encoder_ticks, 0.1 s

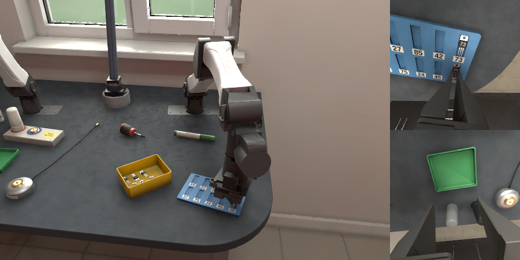R joints 0 26 72 83 89 3, 398 -295 941, -3 2 -100, 5 100 2, 75. L joints -10 53 49 68 83 -33, 537 392 842, 18 -8 -98, 39 92 -1, 9. Camera 1076 289 1394, -84 1 -55, 1 100 0
2047,2349,2870,2992,3058,2078,75,1929,2651,2609,2826,2997,1674,9

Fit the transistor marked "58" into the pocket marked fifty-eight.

2047,2349,2870,2992,3058,2078,75,1929,2651,2609,2826,2997,1674,24
